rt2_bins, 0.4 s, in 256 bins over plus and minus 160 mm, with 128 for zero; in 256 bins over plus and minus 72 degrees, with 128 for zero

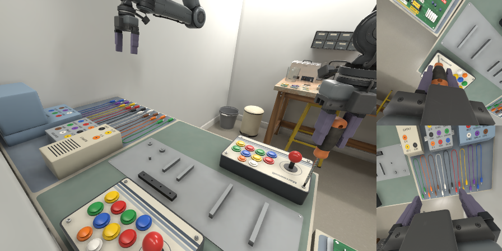R 275 -289 325, 17 0 -99, 0 -100 0, 94. L 304 463 204, 4 0 -100, 43 -91 2, 32. Base. Camera 753 401 400, -71 -52 -48, -60 80 4

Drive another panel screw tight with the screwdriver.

0 128 128 128 128 128 128 0 128 127 128 128 128 40 192 128 128 128
